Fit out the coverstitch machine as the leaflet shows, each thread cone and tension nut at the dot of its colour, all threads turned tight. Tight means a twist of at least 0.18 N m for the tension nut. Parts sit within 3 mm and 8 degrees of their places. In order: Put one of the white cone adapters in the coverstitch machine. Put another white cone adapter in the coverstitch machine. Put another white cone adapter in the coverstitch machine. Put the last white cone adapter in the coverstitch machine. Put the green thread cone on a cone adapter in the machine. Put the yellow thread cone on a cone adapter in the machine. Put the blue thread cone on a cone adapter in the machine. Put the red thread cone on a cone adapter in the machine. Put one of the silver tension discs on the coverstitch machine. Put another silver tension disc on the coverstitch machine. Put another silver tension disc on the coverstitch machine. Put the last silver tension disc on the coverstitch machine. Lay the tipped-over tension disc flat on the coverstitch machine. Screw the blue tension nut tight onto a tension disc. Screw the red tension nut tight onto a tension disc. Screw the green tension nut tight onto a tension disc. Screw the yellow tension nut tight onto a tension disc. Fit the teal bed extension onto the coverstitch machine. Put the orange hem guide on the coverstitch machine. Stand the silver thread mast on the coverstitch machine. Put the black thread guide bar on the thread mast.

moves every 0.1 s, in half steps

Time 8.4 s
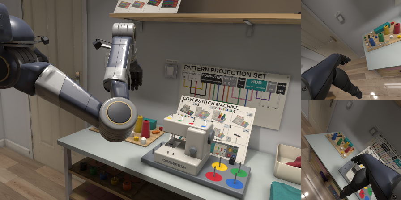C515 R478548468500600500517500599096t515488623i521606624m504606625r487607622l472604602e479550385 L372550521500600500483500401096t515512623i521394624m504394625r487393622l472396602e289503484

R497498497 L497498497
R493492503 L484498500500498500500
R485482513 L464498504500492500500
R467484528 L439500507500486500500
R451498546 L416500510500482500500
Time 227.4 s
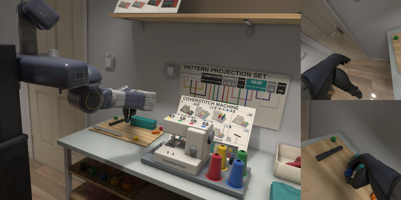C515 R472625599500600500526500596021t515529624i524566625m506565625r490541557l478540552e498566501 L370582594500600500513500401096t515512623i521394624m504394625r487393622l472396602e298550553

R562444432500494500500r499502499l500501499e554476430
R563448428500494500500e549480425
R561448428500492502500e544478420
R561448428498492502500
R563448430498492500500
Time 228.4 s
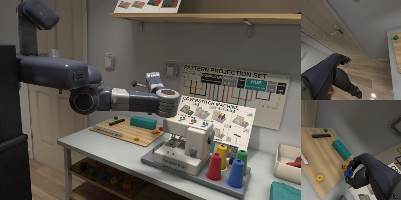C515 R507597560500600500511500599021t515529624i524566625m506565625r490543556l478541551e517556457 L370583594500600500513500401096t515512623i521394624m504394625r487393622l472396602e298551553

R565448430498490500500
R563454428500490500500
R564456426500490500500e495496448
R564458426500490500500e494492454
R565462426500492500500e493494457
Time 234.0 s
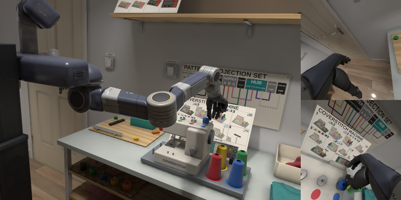C515 R575581497500600501567500574028t516532622i524574625m506574625r490540566l479540559e509552421 L370582594500600500513500401096t515512623i521394624m504394625r487393622l472396602e298549553

R486502470498492500500t493490502
R474502480498490500500t497486502
R469500493500490500500t500487502
R471498504500492500500t503490501
R475496511500492500500t504494501
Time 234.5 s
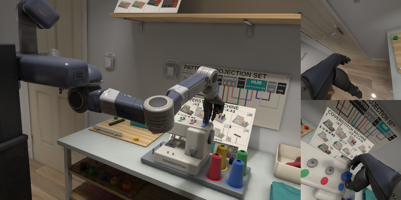C515 R569582494500600500561500579044t510515624i523574625m506574625r490540566l479540559e507554416 L371582594500600500513500401096t515512623i521394624m504394625r487393622l472396602e298549553

R480498516500492500500t505498500
R485498521500492500500t505501500
R492498525500492500500t504503500e509496514
R503498523502492500500t503505500e512494519
R512498519502492500500t501507500
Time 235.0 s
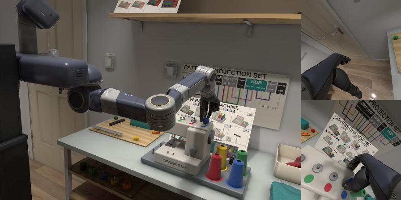C515 R567582500500600500555500584048t517512625i523574625m506574625r490540566l479540559e508554419 L370582594500600500513500401096t515512623i521394624m504394625r487393622l472396602e298549553

R520498513500492500500t500509500
R526500504500492500500t497510499
R527500490500492498500t495509499
R524500477500492498500t491507499
R517500469500492500500t489502500
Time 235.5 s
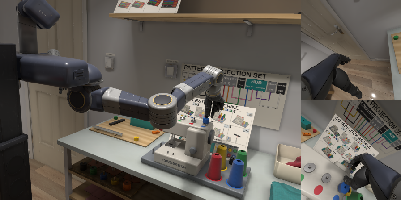C515 R572582501500600501548500588030t520529623i523574625m506574625r490540566l479540559e511554424 L370583594500600500513500401096t515512623i521394624m504394625r487393622l472396602e298549553

R506502464500492500500t490496500
R493502466498492500500t492491501
R482502471498492500500t496487502
R473502482500490500500t500485502
R469500493500490500500t503488501
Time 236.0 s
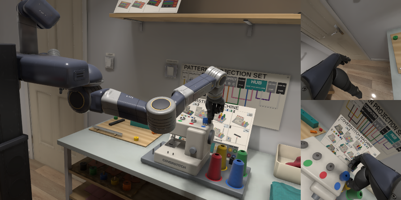C515 R570582495500600500540500592040t508519624i523574625m506574625r490540566l479540559e509556420 L371582594500600500513500401096t515512623i521394624m504394625r487393622l472396602e298549553

R471498504500492500500t505492501e496498491
R475498511500492500500t505496501
R482498516500492500500t505500500
R487498522500492500500t504503500
R497498524500492500500t503506500
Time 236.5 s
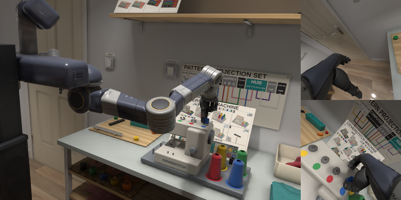C515 R565582498500600500533500594048t515512625i523574625m506574625r490540566l479540559e509556420 L370582594500600500513500401096t515512623i521394624m504394625r487393622l472396602e298549553

R507498524502492500500t501507500
R515498518502492500500t500510499
R523500509500492500500t497511499
R527500498500492498500t494509499
R527500488500492498500t490508499
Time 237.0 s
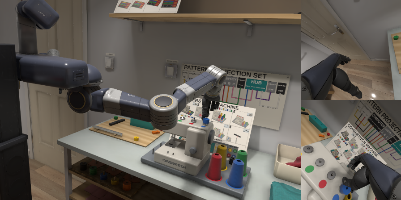C515 R569582503500600500525500597035t522525624i523574625m506574625r490540566l479540559e512556427 L370583594500600500513500401096t515512623i521394624m504394625r487393622l472396602e298549553

R522500476500492500500t488502500
R514502466500492500500t490497500
R502502464498492498500t492492501
R489502467498492500500t496488502
R479500477500492500500t501486502e494502482
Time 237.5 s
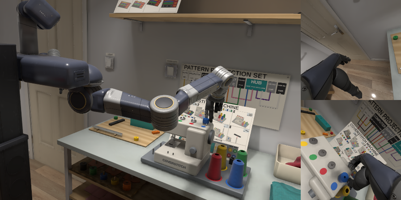C515 R570582496500600500518500598035t507525623i523574625m506574625r490540566l479540559e512556426 L371582594500600500513500401096t515512623i521394624m504394625r487393622l472396602e298549553

R472500488500492500500t504488501e490502479
R470498495500492500500t507491501
R470498506500492500500t507496501
R477498513500492500500t506500501 L498500500
R482498518500492500500t504502500
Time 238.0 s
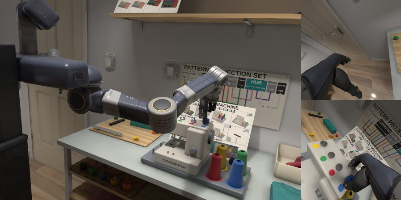C515 R564582497500600500510500599047t515512625i523574625m506574625r490540566l479540559e510557423 L371582594500600500513500401096t515512623i521394624m504394625r487393622l472396602e298549553

R491498521500492500500t503504500
R501498523500492500500t501506500
R510498521500492500500t500507500
R519498516502492500500t497509499
R525500506500492498500t494508499
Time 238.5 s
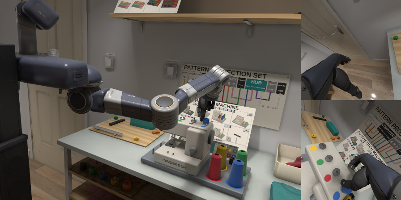C515 R565582503499600500502500600043t526516625i523574625m506574625r490540566l479540559e513557430 L370582594500600500513500401096t515512623i521394624m504394625r487393622l472396602e298549553

R528500496500492498500t491508499
R526500483500490498500t489503500
R521502472500490500500t488498500
R510504465500492500500t489493500
R496504462500492500500t492488501
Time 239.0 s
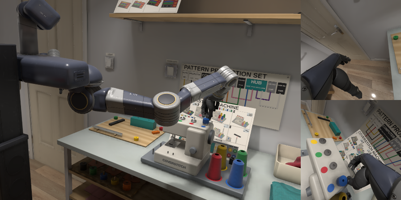C515 R569582499500600500494500600030t509530622i523574625m506574625r490540566l479540559e514555434 L371582594500600500513500401096t515512623i521394624m504394625r487393622l472396602e298549553

R485502468500492500500t498486502e496498481
R476500478500492500500t502487502
R478498487500494500500t506490502
R487498495t507495501
Rt506500500
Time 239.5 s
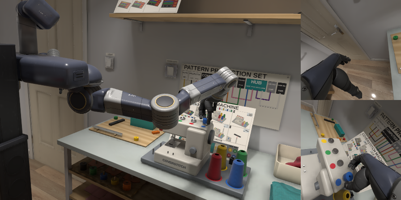C515 R566582495500600500489500599046t512514625i523574625m506574625r490540566l479540559e513556429 L370582594500600500513500401096t515512623i521394624m504394625r487393622l472396602e298549553

Rt504504500
Rt502505500
Rt502506500
R494496501t501506500
R485496503
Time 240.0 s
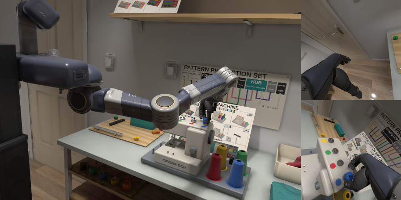C515 R565582495500600500489500599044t514516625i523574625m506574625r490540566l479540559e513556429 L371582594500600500513500401096t515512623i521394624m504394625r487393622l472396602e298549553

R478498507t502506499
R476498515t503507499
R479498522t503509499
R490498526t502510499
R502498529t500510499
